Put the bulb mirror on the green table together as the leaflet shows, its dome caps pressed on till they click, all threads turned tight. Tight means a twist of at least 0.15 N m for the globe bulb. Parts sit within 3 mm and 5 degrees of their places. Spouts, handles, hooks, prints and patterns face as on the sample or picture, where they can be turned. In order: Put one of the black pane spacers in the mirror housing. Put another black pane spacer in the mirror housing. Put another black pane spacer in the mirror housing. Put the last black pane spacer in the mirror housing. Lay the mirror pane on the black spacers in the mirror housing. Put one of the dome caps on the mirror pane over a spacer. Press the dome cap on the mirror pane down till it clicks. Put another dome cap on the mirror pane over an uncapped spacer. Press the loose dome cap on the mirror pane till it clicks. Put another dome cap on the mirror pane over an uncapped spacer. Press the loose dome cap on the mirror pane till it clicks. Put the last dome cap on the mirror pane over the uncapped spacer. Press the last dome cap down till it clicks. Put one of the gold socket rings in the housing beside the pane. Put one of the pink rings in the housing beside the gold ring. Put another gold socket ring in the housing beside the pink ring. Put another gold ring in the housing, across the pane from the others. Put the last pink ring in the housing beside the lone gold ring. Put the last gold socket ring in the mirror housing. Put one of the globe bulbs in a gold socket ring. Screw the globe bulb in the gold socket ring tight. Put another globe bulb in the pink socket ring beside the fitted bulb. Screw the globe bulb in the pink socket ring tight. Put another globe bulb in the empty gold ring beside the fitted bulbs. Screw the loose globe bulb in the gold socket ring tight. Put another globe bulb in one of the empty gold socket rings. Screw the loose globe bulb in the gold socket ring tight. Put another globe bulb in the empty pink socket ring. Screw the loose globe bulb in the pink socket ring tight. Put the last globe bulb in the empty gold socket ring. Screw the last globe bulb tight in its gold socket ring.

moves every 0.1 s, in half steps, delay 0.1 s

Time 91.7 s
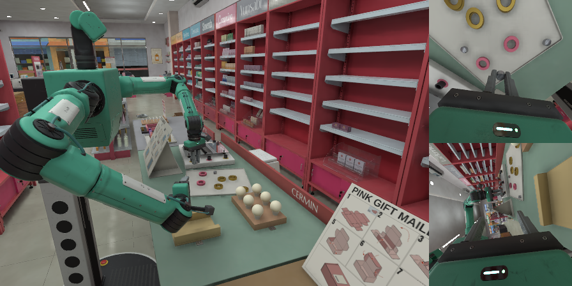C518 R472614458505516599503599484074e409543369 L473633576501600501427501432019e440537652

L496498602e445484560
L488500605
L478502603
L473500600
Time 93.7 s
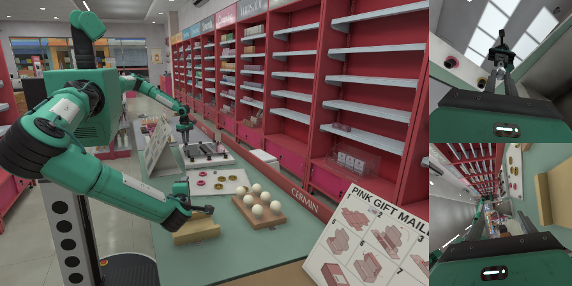C518 R472614459505516599503599484074e409543369 L448642678501600501427501432019e369537689

L497520505
hold
hold
hold
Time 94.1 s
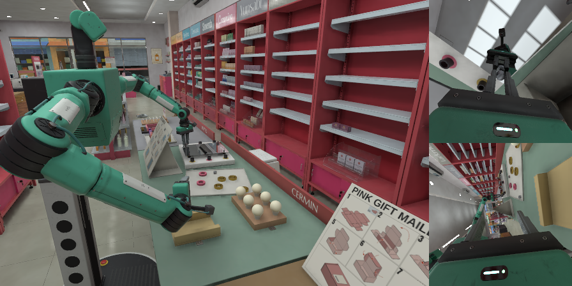C518 R472614459505516599503599484074e409543369 L447643678501600502427502432019e370538689

hold
hold
L499498497
hold
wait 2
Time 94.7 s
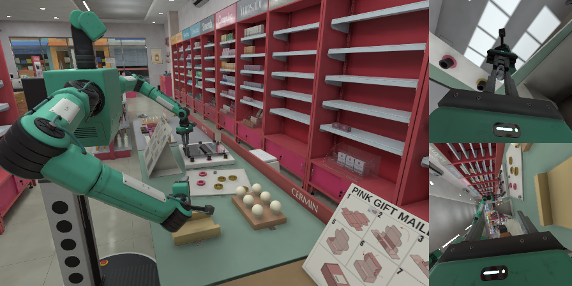C518 R472614459505516599503599484074e409543369 L447643678501600502427502432019e370538689

L498502499
L496506498
L496514498
L496518498
L498512499
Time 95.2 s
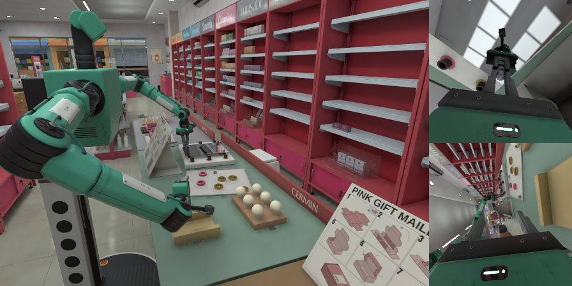C518 R472614459505516599503599484074e409543369 L447646678501600502427502432019e371539689

hold
hold
hold
L498496499500500500510
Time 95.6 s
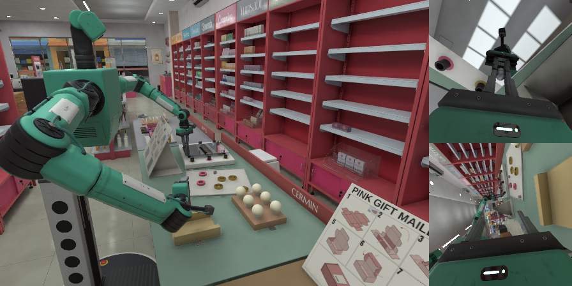C518 R472614458505516599503599484074e409543369 L447646677501600502427502432019e371539689

L498486499500500500507
L500478500
L497478501
L496486500
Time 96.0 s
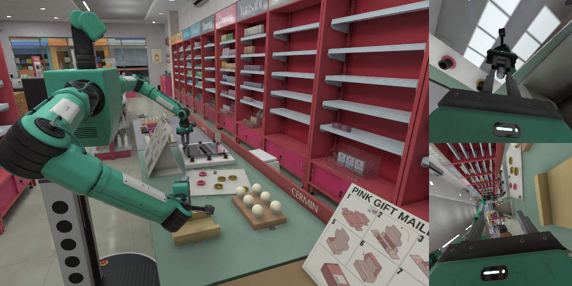C518 R472614459505516599503599484074e409543369 L447642678501600502427502432026e369538689

hold
hold
L500498500500500500474
hold
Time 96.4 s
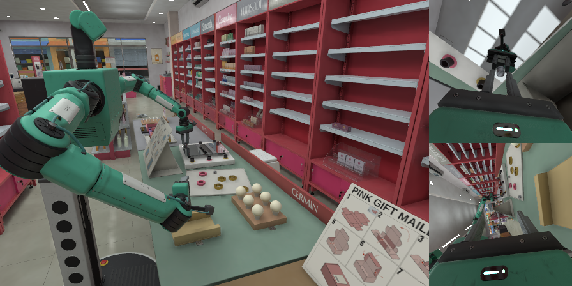C518 R472614459505516599503599484074e409543369 L447642677501600502427501432005e369538689

L498498499
hold
hold
L498504499
L498508499
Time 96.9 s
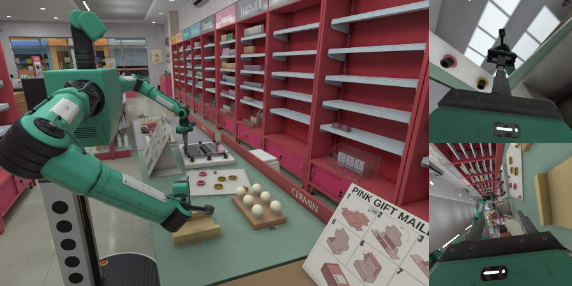C518 R472614459505516599503599484074e409543369 L447642677501600502427502432000e369538689

L498506499
L497506501
hold
hold
